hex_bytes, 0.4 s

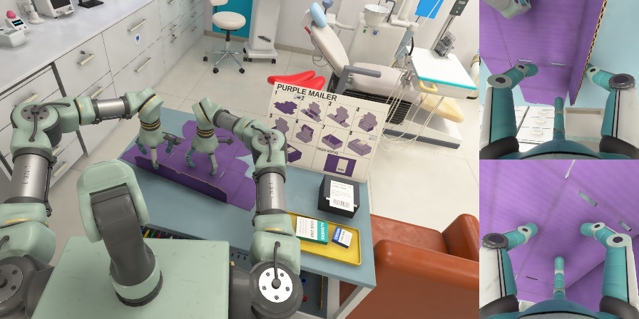R -62 792 788, -1 100 -1, -40 -1 -91, 76, tips 0 -46 146, 40 23 147, -39 23 147. L -232 740 766, -2 99 11, 17 11 -98, 76, tips 0 47 147, 39 -23 147, -39 -23 147. Base. Camera 809, 6 69 72, 100 -9 0

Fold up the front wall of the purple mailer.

8007FE8018008008006038008008008008008008008008008F46968B580C7FC7F17DD800800800800800800800800800800800800
